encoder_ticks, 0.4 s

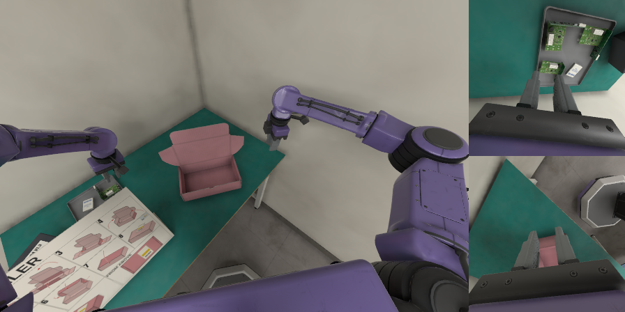R joints 96 48 81 91 -55 -101 -18, 556 -233 1028, 2 3 -100, -100 -3 -2, 29. L joints 126 27 10 85 -43 -60 80, 553 412 955, 0 32 -95, -62 74 25, 26. Torso joints 826. Base. Head -9 52. Camera 125 -11 1535, 61 -10 -78, -16 -99 0
3141,2596,2972,3083,1426,904,1839,29,3481,2350,2163,3018,1564,1371,2963,26,826,0,0,2048,1943,2636

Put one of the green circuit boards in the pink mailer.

3150,2589,2968,3068,1448,867,1800,29,3296,2550,2293,2733,1724,1296,2586,26,826,0,0,2048,1944,2636
